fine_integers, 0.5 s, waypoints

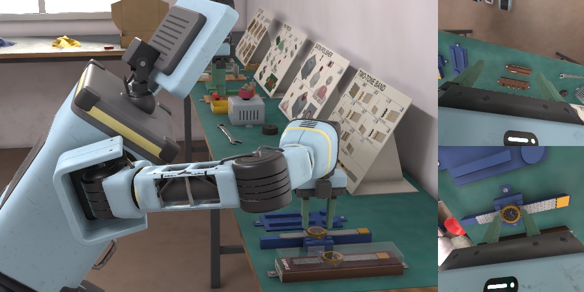R 544 -178 56, 0 0 -100, 100 -2 0, 44. L 370 222 288, 0 0 -100, 0 100 0, 110. Base. Camera 145 -1510 693, 12 94 -31, 99 -13 0
54449,-17817,5590,-22376,-22001,41,4433,37047,22189,28754,-7,31411,-9,11000,0,0,0

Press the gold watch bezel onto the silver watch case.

54325,-17841,7985,-22120,-21896,291,8669,37097,22181,28701,-7,31419,-7,11000,-72,-2,-3
